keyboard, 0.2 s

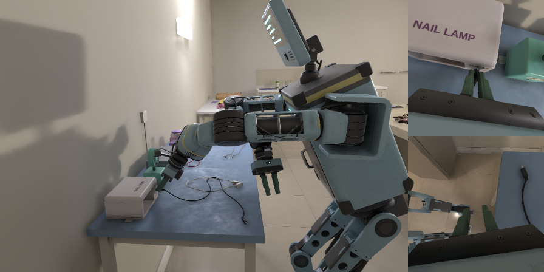R 241 465 955, 13 83 -55, -97 -1 -23, 28. L -198 467 1034, -56 83 8, 13 0 99, 11. Base. Camera 519, -1 24 97, 100 4 0

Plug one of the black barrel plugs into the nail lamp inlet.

L> a5 w1 x11
